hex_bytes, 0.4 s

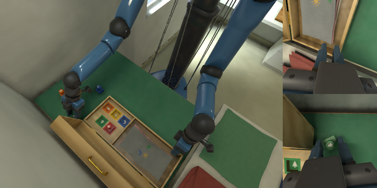R -306 744 253, -20 90 -38, -88 0 47, 38. L 196 711 83, -23 93 -29, 59 37 72, 18. Base. Camera 804, 5 89 46, 100 -6 0

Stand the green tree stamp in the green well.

7D37FE87480080080099C800800800800800800D01800800800
